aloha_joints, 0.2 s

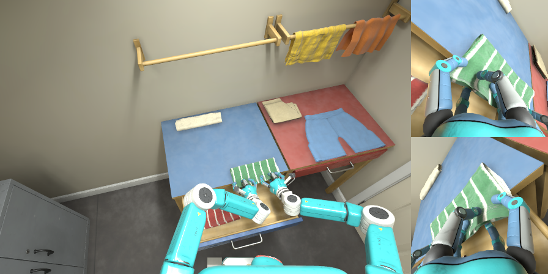R joints 55 43 -79 106 -4 -58 -90, 555 -125 810, 85 23 -48, -47 -11 -88, 1, tips 0 -4 121, 36 0 123, 0 11 120, -37 0 124. L joints 86 8 -106 86 29 -91 -52, 521 15 811, 84 22 -49, 48 11 87, 16, tips 0 2 120, 36 0 123, 0 -28 132, -37 0 123. Torso joints 405. Base. Camera 91 150 1868, 56 4 -83, 1 -100 -5
[1.494, 0.134, -1.854, 1.494, 0.503, -1.594, -0.904, 0.13, 0.000, 0.002, 0.120, 0.036, 0.000, 0.123, 0.000, -0.028, 0.132, -0.037, 0.000, 0.123, 0.962, 0.754, -1.381, 1.850, -0.067, -1.017, -1.566, 0.01, 0.000, -0.004, 0.121, 0.036, 0.000, 0.123, 0.000, 0.011, 0.120, -0.037, 0.000, 0.124, 0.405, 0.000, 0.000, 0.000]

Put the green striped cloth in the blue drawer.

[1.493, 0.134, -1.854, 1.492, 0.505, -1.591, -0.906, 0.04, 0.000, 0.001, 0.119, 0.036, 0.000, 0.123, 0.000, -0.017, 0.130, -0.037, 0.000, 0.124, 0.960, 0.753, -1.382, 1.844, -0.063, -1.010, -1.564, 0.00, 0.000, -0.002, 0.120, 0.036, 0.000, 0.123, 0.000, 0.004, 0.116, -0.037, 0.000, 0.124, 0.405, 0.000, 0.000, 0.001]
